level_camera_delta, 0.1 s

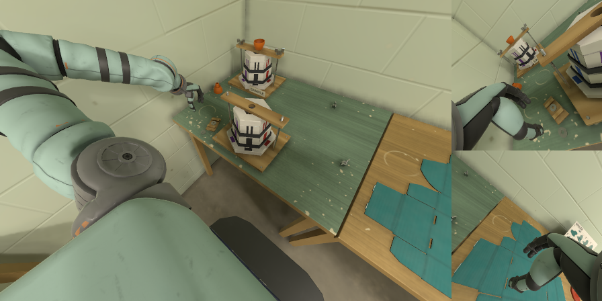R 476 370 64, 0 100 0, 88 0 47, 50, tips 13 8 105, 18 71 105, 4 71 106. L -152 388 495, 0 100 -1, -39 -1 -92, 44, tips 12 -11 104, 18 -68 106, 3 -68 106. Base. Head 42 50. Camera 561, -8 82 56, 100 10 0

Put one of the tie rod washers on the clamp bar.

R500500500500500500501t500500500i500500500m500500500 L489543502501465500501t500501500i500500500m500500500 B500500500
